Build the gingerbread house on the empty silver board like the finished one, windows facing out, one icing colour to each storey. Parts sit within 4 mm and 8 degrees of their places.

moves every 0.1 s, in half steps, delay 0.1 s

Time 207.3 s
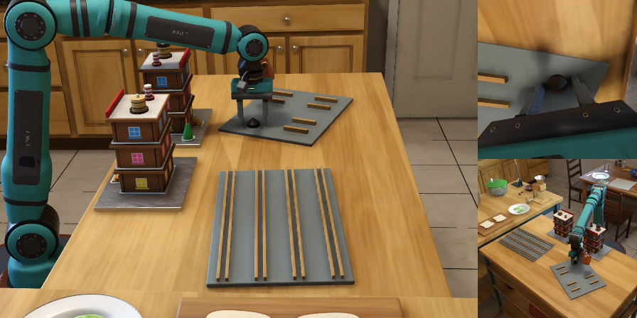C528 R499689656500600500400500507054

hold
hold
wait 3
R498482499
R494464495
R487434483
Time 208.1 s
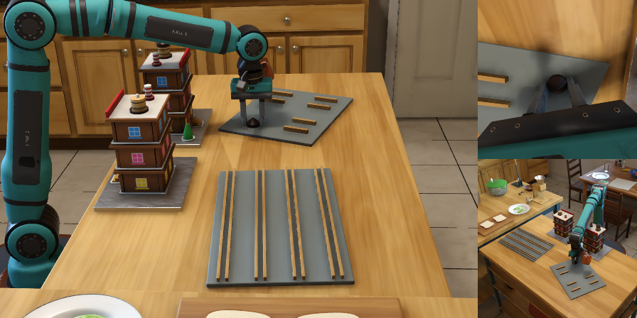C528 R499689656500600500400500507037

R474408468
R456388444
R439378424
R425378406
R418384395
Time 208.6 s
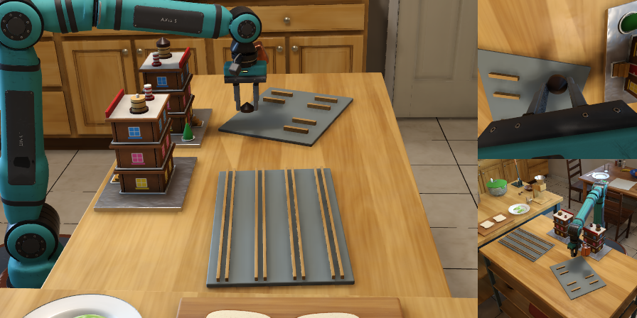C528 R493671648501600500400501507037

R414390388
R410398383
R407402380
R405406378
R402410377
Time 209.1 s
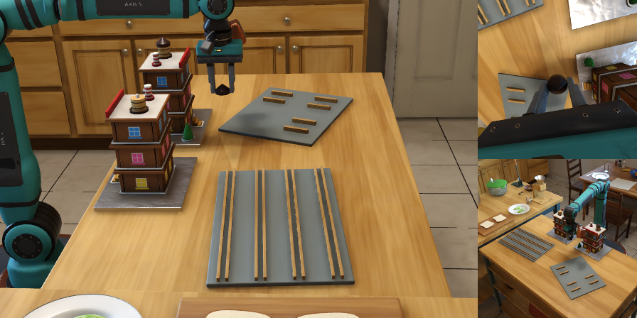C528 R477651626501600500400501507037

R402414375
R401416373
R401420373
R400422371
R400426371
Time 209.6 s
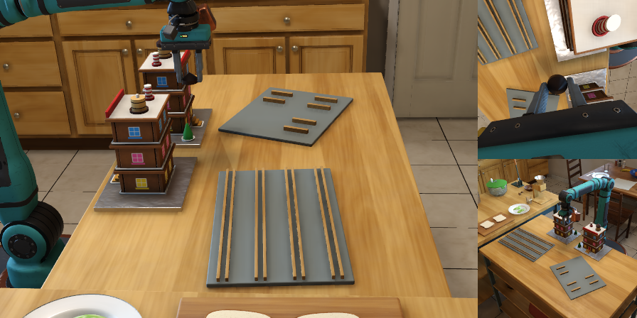C528 R459635602501600501400501507037

R401436373
R407448380
R418468393
R428486409
R449508436
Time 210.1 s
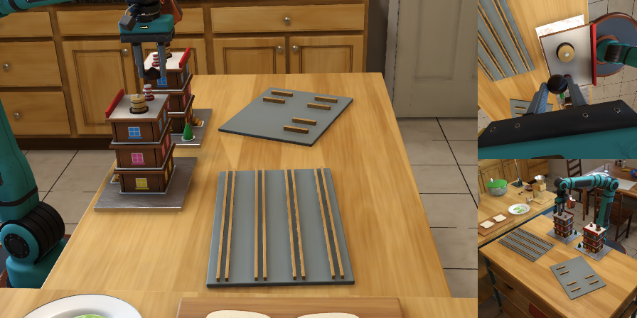C528 R442624579501600501400501507037

R466520458
R483524478
R493518490
R497510497
hold
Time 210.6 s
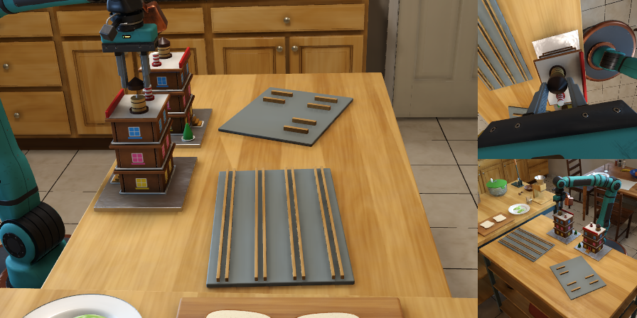C528 R437628572500600500400500507037

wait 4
R499498502
hold
R499500502
hold
hold
hold
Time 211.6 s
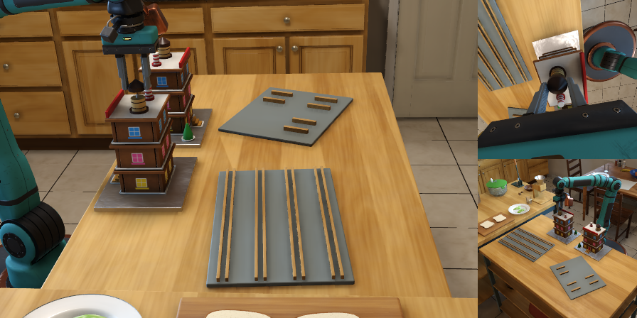C528 R437628572500600500400500507037

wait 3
R496500501
R496504501
R498510501
R498512501
R498514501
R498514501
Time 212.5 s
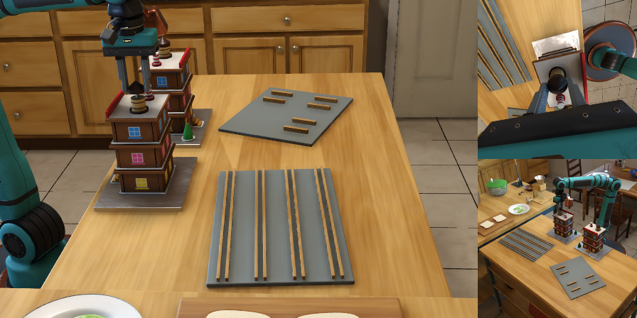C528 R437630572500600500400500507037

R498514501
R498512501
R498508501
hold
hold
